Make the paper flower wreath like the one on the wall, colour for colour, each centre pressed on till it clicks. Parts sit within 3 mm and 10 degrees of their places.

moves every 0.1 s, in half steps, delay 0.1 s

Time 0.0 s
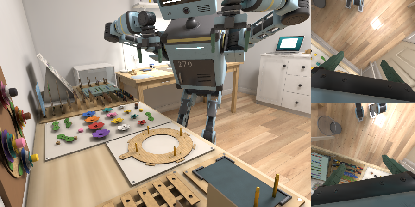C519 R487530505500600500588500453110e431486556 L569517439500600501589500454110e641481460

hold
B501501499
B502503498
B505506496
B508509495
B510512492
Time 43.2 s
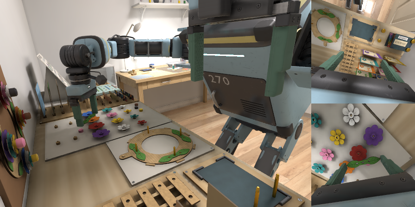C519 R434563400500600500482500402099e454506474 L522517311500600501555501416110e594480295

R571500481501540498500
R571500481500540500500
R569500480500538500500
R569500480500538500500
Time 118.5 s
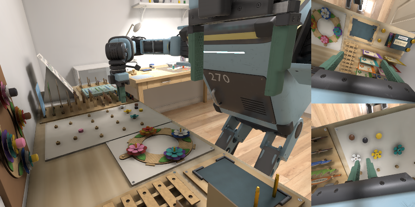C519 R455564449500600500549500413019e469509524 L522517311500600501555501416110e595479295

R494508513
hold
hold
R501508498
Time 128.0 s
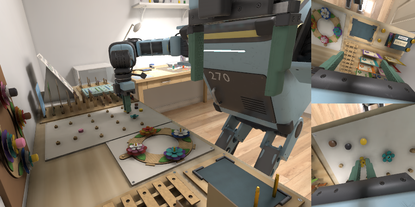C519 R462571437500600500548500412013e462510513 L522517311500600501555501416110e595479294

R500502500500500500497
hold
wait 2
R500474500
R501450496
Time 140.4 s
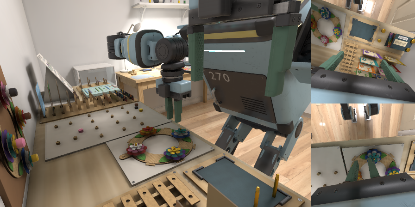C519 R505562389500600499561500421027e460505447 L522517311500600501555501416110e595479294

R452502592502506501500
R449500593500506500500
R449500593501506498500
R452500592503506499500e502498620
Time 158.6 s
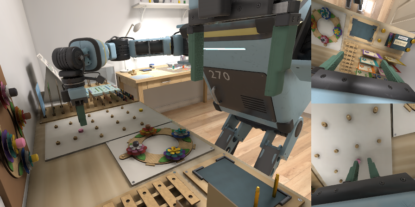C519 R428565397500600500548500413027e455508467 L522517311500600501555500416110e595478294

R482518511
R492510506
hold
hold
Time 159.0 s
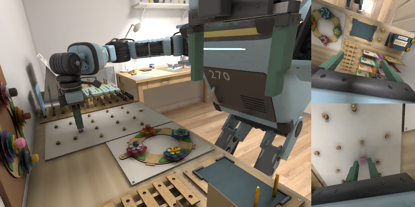C519 R424568399500600500548500413027e455510469 L522517311500600501555500416110e595478294

hold
R499508502
R499516504
R499520502
R500520500
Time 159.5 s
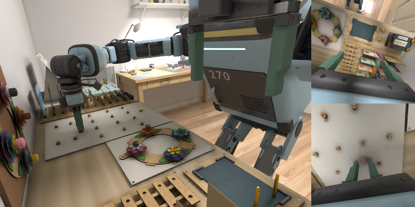C519 R424571399500600500548500413027e455511469 L522517311500600501555500416110e595478294

R500516500
R500508500
hold
R500502500500500500473
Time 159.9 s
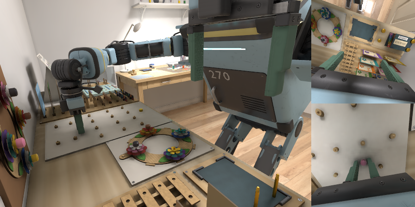C519 R424573399500600500548500413027e455513469 L522517311500600501555500416110e595478294

hold
hold
hold
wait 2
R500464500
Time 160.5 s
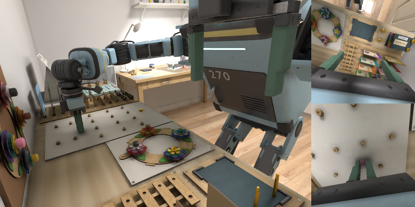C519 R424573399500600500548500413016e455513469 L522517311500600501555500416110e595478294

R503434499
R515442492
R533472483
R557490468
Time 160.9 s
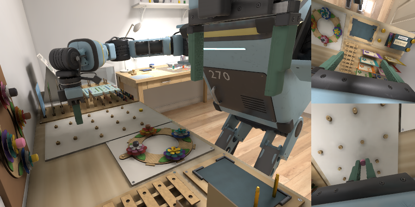C519 R425564399500600500548500413016e455509469 L522517311500600501555500416110e595478294

R577494455
R587498450
R588498448e505494464
R590500449e507494458
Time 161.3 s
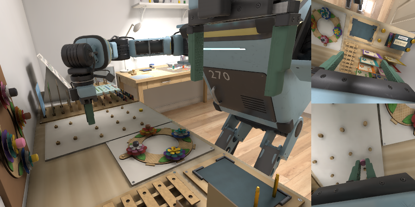C519 R440562390499600500548501413016e455508465 L522517311500600501555500416110e595478294

R589500451e509498452
R587500450e512500449
R587502450e515500446
R588500448
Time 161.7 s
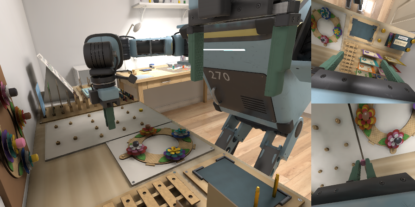C519 R459562379500600500548500412016e457507455 L522517311500600501555500416110e595478294

R587502450
R587500450
R587500450
R587500450
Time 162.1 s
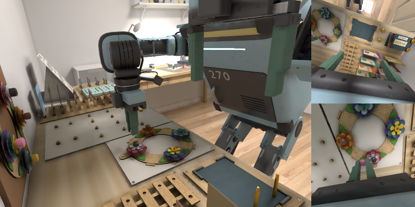C519 R478562368500600500548500412016e462507442 L522517311500600501555500416110e595478294

R585500451
R580504454
R569508461
R548508473
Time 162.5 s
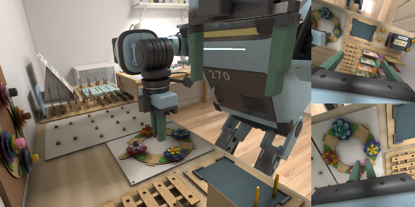C519 R496563357500600500548500413016e470508428 L522517311500600501555500416110e595478294

R528506484
R513504494
hold
hold
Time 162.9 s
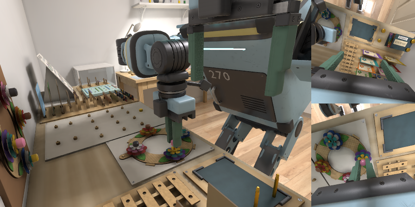C519 R503564353500600500548500412016e474508423 L522517311500600501555500416110e595478294

hold
R498504499
R497508501
R499512502
R500514500
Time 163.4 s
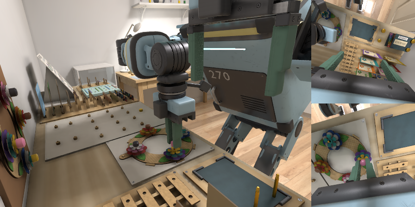C519 R503565353500600500548500413016e474509423 L522517311500600501555500416110e595478294

R500514500
R500514500
R500514500
R500518500
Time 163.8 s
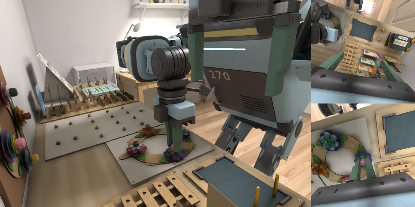C519 R503567353500600500548500413016e474510423 L522517311500600501555500416110e595478294

R500518500
hold
hold
R500506500
R500496500
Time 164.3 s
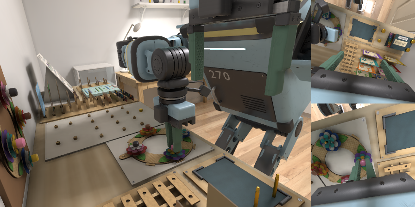C519 R503568353500600500548500413016e474511423 L522517312500600501555500416110e595478294

R500494500
hold
hold
hold
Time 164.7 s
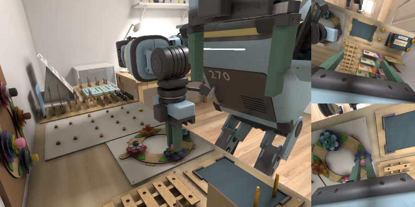C519 R503567353500600500548500412016e474510423 L522517311500600501555501416110e595478294

R500502500
R500504500500500500511
R500504500
hold
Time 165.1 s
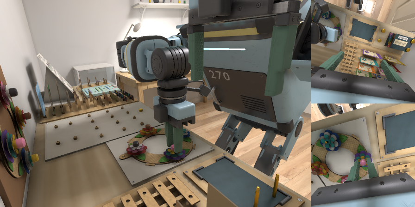C519 R503567353500600500548500413027e474510423 L522517311500600501555501416110e595478294

hold
R500498500
R500482500
R499466504
R493474521
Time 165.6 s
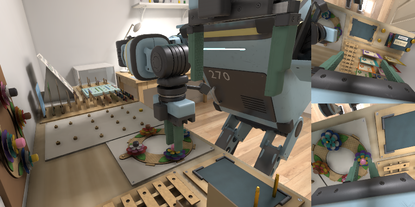C519 R503565353500600500548500413027e474510423 L522517311500600501555500416110e595478294

R485490541
R476500568
R470500589e450492578
R468500599
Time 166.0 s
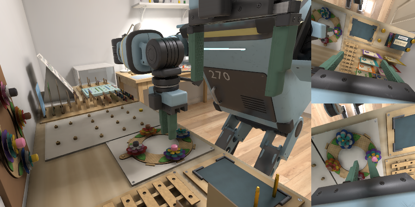C519 R500563364500600499548500413027e468508431 L522517311500600501555501416110e595478294

R468500601
R466500600
R466502600
R466500600
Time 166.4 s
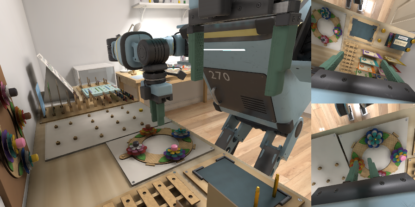C519 R493563386500600499548499413027e458507451 L522517311500600501555501416110e595478294

R468500601
R468500601e491496606
R466500598e498494611
R466500598e506498611
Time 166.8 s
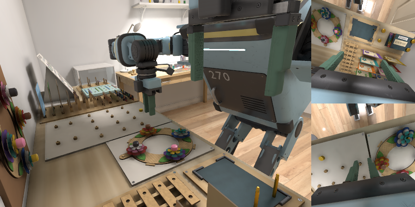C519 R486563407500600499548499413027e454508474 L522517311500600501555501416110e595478294

R468502599e515502616
R468502599e525502613
R469502591e532500605
R476516576
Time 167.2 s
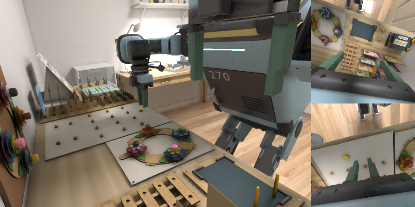C519 R479563429500600499548500413027e457507499 L522517311500600501555501416110e595478294

R480522557
R486526538
R493520523
R496512511
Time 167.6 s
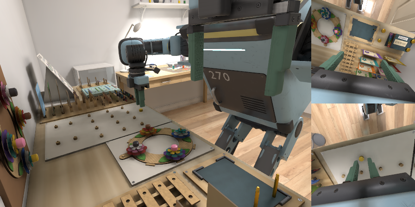C519 R476567440500600500549500413027e464509515 L522517311500600501555501416110e595478294

hold
hold
hold
R500508500
R501516498
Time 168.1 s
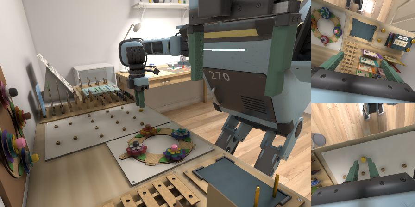C519 R475568441500600500548500413027e464510516 L522517311500600501555501416110e595478294

R501520498
R501520498
R500516500
R500510500
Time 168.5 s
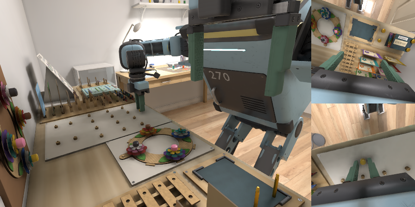C519 R475573440500600500548500413027e464512516 L522517311500600501555500416110e595478294

hold
hold
R500500500500500500473
hold
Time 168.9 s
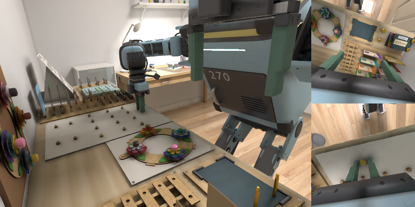C519 R475574440500600500548500413026e464512516 L522517311500600501555500416110e595478294

hold
hold
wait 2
R500464500
R501434498
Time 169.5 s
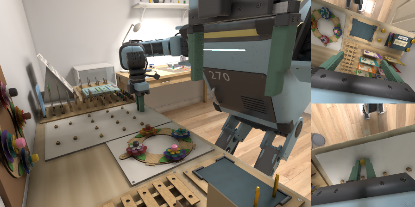C519 R475574440500600500548500413016e464512516 L522517311500600501555500416110e595478294

R509444484e491474482
R519472466e480482458
R533490441e468492423
R546496422e463496400
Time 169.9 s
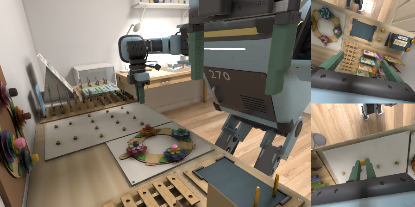C519 R477563437500600500548500412016e462508512 L522517312500600500555500416110e595478294

R551496413500500500500
R553498412
R553500412
R553500412e493498384
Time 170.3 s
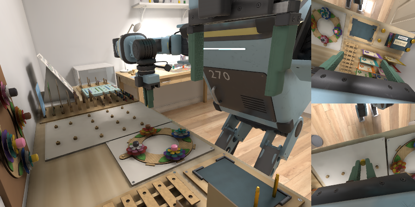C519 R488562419500600500548501413016e455507488 L522517311500600501555500416110e595478294

R554500410e504494382
R553500412e514496385
R552500410e521500389
R551502413e527502395
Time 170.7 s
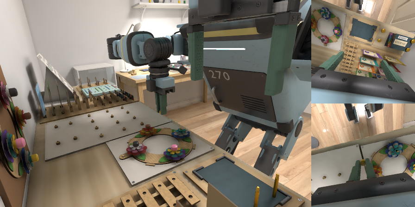C519 R499562400500600500548500412016e456506462 L522517311500600501555500416110e595478294

R546502420
R540506433
R528508452
R517508472
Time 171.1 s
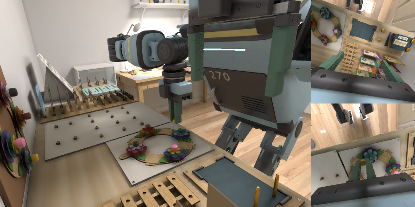C519 R509563383500600500548500412016e462507442 L522517311500600501555500416110e595478294

R508504488
hold
R500500500
hold
hold
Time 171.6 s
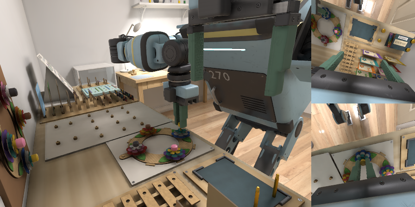C519 R511564379500600500548500412016e464508438 L522517311500600501555500416110e595478294

R498504499
R497506501
R497510501
R500514500
R501516498
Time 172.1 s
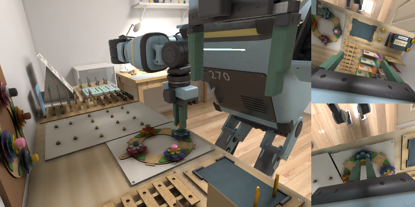C519 R511565379500600500548500412016e463509439 L522517311500600501555500416110e595478294

R501514498
R500514500
R499516502
R499516502
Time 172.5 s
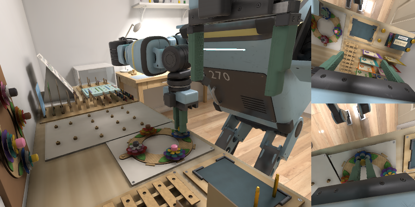C519 R511568379500600500548500412016e464510438 L522517311500600501555500416110e595478294

hold
hold
R500506500
R500496500
R500494500
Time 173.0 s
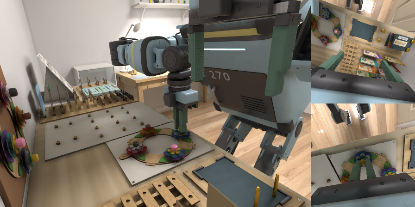C519 R511568379500600500548500412016e464510438 L522517311500600501555500416110e595478294

hold
hold
hold
R498502499
R500504500500500500511
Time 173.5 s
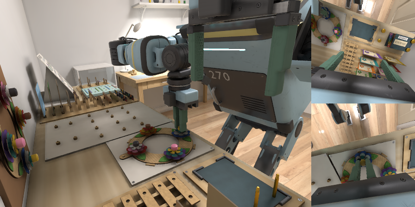C519 R511567379500600500548500412016e464510438 L522517311500600501555501416110e595478294

R500504500
hold
hold
R500494500
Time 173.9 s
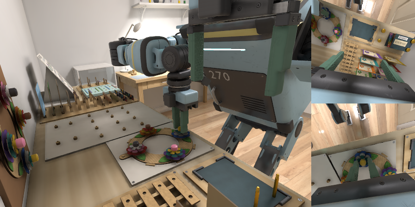C519 R511568379500600500548500412027e464510438 L522517311500600501555500416110e595478294

R500468500
R497444501500500500533
R484448512
R465464524
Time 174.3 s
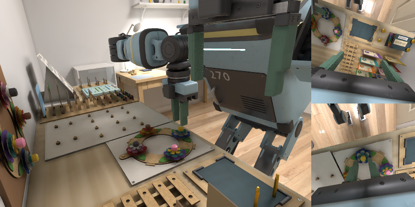C519 R510560379500600500548500413036e463507439 L522517311500600501555501416110e595478294

R444464539
R425454550e473472578
R420450554e474472588
R420450554e482474582
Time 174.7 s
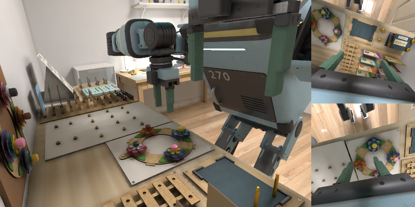C519 R497551388500600500548500412060e459502451 L522517311500600501555501416110e595478294

R420450554
R423452551
R436462543
R454474532
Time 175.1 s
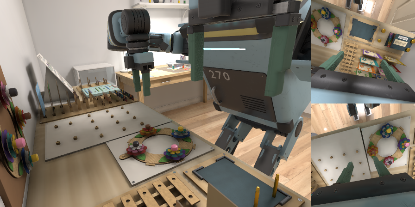C519 R481541399500600500548499412060e455498469 L522517311500600501555501416110e595478294

R476486515
hold
hold
R500500500
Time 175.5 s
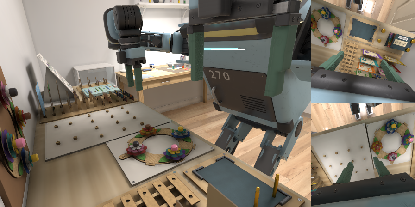C519 R476538402500600500548500412060e455497475 L522517311500600501555501416110e595478294

hold
hold
hold
hold
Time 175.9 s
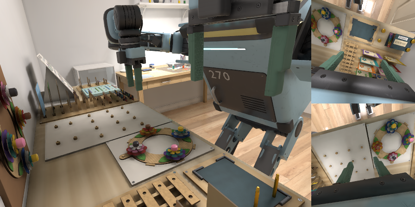C519 R476538403500600500548500412060e455497474 L522517311500600501555500416110e595478294

hold
hold
hold
hold
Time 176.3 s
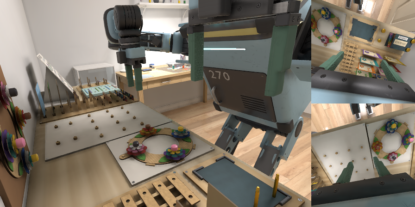C519 R476538403500600500548500412060e455497474 L522517311500600501555500416110e595478294

done
